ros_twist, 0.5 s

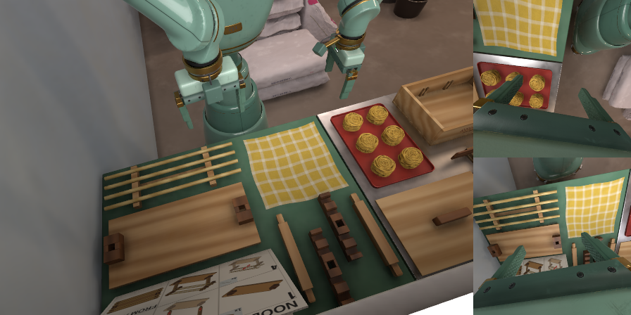R 471 -148 301, 0 0 -100, -1 100 0, 110. L 384 232 184, 1 -1 -100, -99 17 -1, 110. Base. Camera 865 -196 731, -53 11 -84, 33 94 -9

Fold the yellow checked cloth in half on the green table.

right_twist: {linear: {x: 0.000, y: 0.000, z: 0.000}, angular: {x: 0.00, y: 0.00, z: 0.00}}
right_gripper: {position: 0.110}
left_twist: {linear: {x: 0.000, y: 0.000, z: 0.000}, angular: {x: 0.00, y: 0.00, z: 0.00}}
left_gripper: {position: 0.110}
cmd_vel: {linear: {x: -0.056, y: 0.205}, angular: {z: -0.204}}
